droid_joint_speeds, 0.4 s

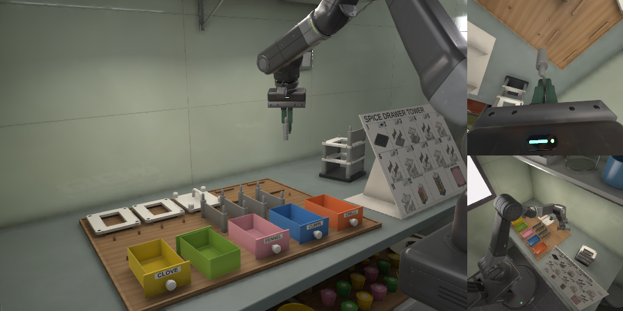R joints 1 46 68 -14 56 55, 692 -116 216, 18 -20 -96, 75 66 0, 3. Torso joints 515. Base. Camera -141 702 410, 78 -57 -24, -59 -80 -3

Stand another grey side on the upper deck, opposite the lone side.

[0.34, 0.18, -0.46, 0.00, 0.30, 0.09, 1.00, 0.000, 0.000, 0.000, 0.000]
